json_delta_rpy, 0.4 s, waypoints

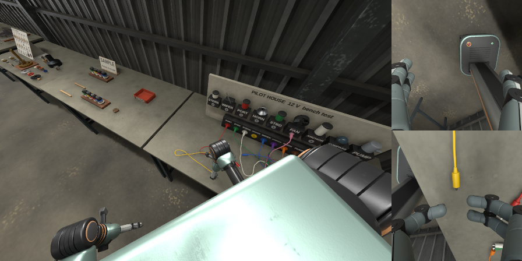R 284 -255 75, -13 -6 -99, 43 -90 0, 27, tips 0 -22 129, 12 21 131, -12 22 131. L 231 247 132, 0 -1 -100, -9 -100 1, 126, tips 0 75 145, 12 -74 147, -12 -74 147. Base. Head -26 53. Camera 117 -33 799, 54 -26 -80, -44 -90 0

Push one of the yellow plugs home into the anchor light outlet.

{"right": {"position": {"x": 16.7, "y": 6.7, "z": -54.1}, "rotation": {"roll": 0.9, "pitch": -1.8, "yaw": 0.0}, "grip": 0.22, "thumb": {"thumb_x": 0.0, "thumb_y": 0.1, "thumb_z": 0.0}, "index": {"index_x": 0.0, "index_y": 0.1, "index_z": -0.1}, "middle": {"middle_x": 0.0, "middle_y": 0.2, "middle_z": 0.3}}, "left": {"position": {"x": 0.3, "y": 0.6, "z": -0.3}, "rotation": {"roll": -0.1, "pitch": 0.1, "yaw": 0.0}}, "base": {"forward": -0.1, "left": -0.2, "turn_left": 0.0}}
